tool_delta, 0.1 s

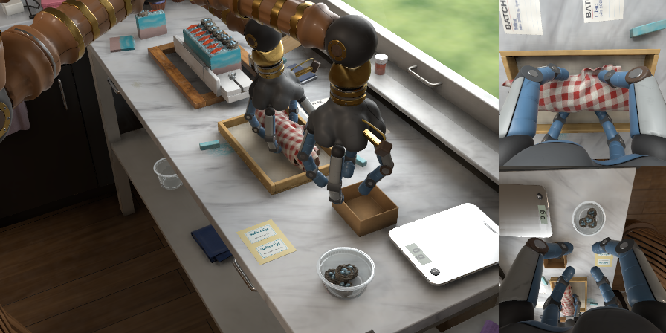R 141 760 940, 0 100 0, -94 0 33, 57, tips 0 -38 179, 38 0 179, 0 38 179, -38 0 179. L 50 918 1336, 16 98 7, 93 -13 -34, 86, tips 0 53 179, 53 5 179, -3 -52 179, -53 -5 179. Base. Camera 965, -2 61 80, 100 4 0

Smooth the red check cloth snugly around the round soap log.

R500500500500500500501t500499499i501500500m500500500r500500500 L501501500501501500511t500505500i506495500m503493500r495505500 B500500500
